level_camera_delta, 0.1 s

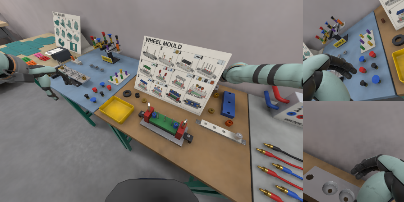R 342 411 515, -43 87 25, 50 0 87, 68, tips 12 -1 104, 20 80 105, 5 79 105. L -325 253 268, 0 100 0, -1 0 -100, 65, tips 12 0 104, 20 -77 105, 5 -78 105. Base. Head 1 39. Camera 1304, 0 77 64, 100 0 0

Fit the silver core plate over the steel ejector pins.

R499500500500500500500t500500500i500500500m500501500 L500500500500500500499t500500500i500499500m500500500 B500500500 E501500
